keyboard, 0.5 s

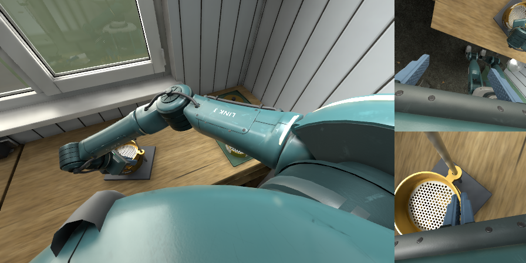R -252 515 274, 29 87 40, 80 1 -60, 4. L -466 119 26, 0 100 0, 86 0 51, 110. Base. Head -31 51. Camera 1396, 0 77 64, 100 0 0

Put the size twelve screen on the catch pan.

R> f5 z22
